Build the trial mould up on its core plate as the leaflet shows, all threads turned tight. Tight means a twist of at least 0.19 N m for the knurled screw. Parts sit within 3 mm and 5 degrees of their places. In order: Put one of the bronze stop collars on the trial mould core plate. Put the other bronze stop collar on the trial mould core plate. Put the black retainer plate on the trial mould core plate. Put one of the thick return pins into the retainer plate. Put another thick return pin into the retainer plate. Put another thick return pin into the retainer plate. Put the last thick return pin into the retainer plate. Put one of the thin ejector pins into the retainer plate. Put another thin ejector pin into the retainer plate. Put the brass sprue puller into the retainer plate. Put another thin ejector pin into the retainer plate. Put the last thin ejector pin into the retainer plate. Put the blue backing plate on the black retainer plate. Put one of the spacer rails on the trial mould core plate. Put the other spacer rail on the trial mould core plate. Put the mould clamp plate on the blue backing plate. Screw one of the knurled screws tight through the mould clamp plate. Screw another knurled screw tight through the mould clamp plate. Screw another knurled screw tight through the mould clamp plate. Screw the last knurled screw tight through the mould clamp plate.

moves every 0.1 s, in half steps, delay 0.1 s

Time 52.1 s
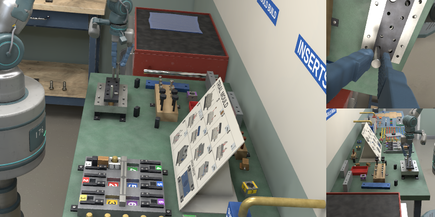C529 R473705697500600500400500495014e418573654

R496502499
R494506500
R496510499
R497510497
R497510497
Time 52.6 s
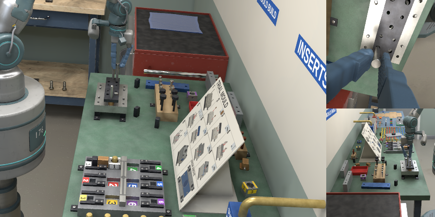C529 R472706697500600500400500495014e419574655

R496508499
hold
hold
hold
R499516499
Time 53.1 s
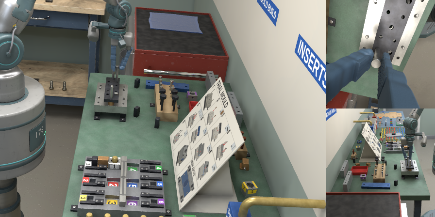C529 R472708697500600500400500495014e420574655

R499536499
R500550500
R500550500
R499536499
R499520499501500499510
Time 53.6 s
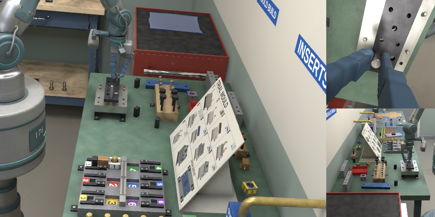C529 R472718697500600500400500495014e425579660

R497506497
hold
hold
hold
hold
R496496499
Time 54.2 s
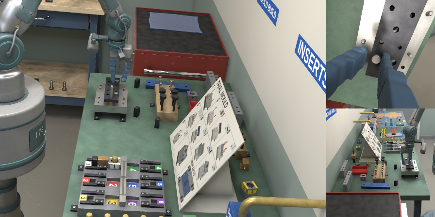C529 R472721697501600500400501495025e427580661

hold
R496496499
hold
hold
R499476499
R500452497
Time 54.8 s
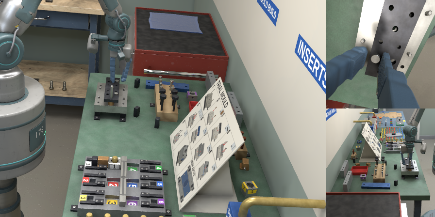C529 R472721697500600500400500495025e426579660

R511422497
R530408499
R559424501
R585454502
R602492502
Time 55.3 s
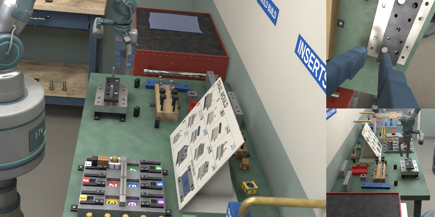C529 R479703697501600501400501495025e421575654

R607518502
R607534502
R605540502
R603544500
R600546500
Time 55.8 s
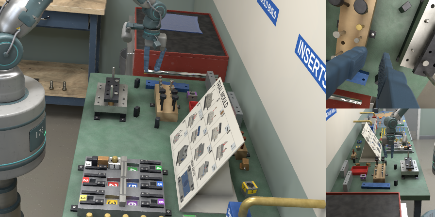C529 R511709698500600500400500495025e444592659

R588544502
R568538501
R540526501500502497500
R517516500
R504506499
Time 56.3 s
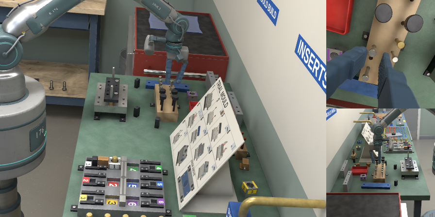C529 R529719699500600500400500496025e455606662

hold
hold
hold
R497514500
R497528500
